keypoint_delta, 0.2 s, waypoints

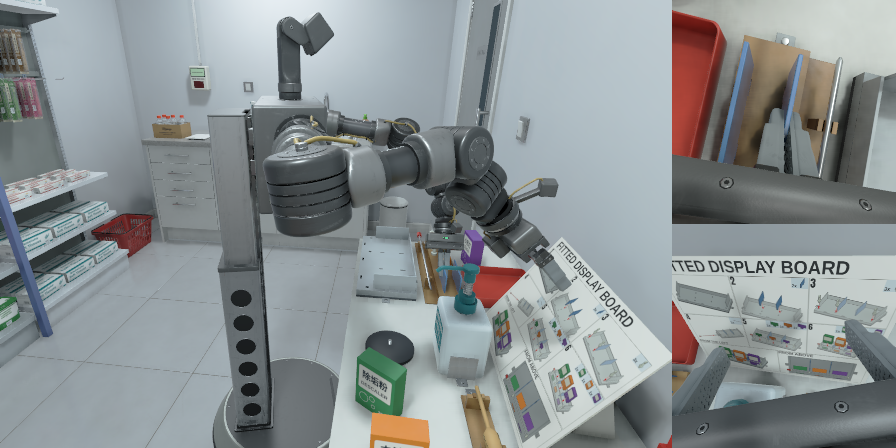R 366 316 589, 69 72 10, 14 0 -99, 110. L 338 573 1009, -6 87 -48, -99 0 12, 3. Base. Camera 607, 0 38 93, 100 -1 0

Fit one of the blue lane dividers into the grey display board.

R500500499 L500480500505501499496501500 B500500500
